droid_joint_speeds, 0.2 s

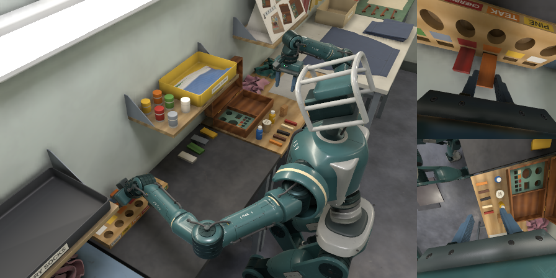R joints 135 69 -94 117 -57 116 -35, 311 -304 1082, 0 -1 -100, 100 -1 0, 58. L joints 88 65 -90 85 71 -46 27, 633 419 893, 70 0 -71, 1 100 0, 35. Torso joints 285. Base. Camera -134 1045 1958, 40 -65 -65, -85 -52 0

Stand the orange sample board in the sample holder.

[0.00, 0.00, 0.00, 0.00, 0.00, 0.00, 0.00, 0.47, -0.05, 0.01, -0.01, 0.02, -0.06, 0.07, 0.06, 0.78, 0.000, 0.000, 0.000, 0.00]
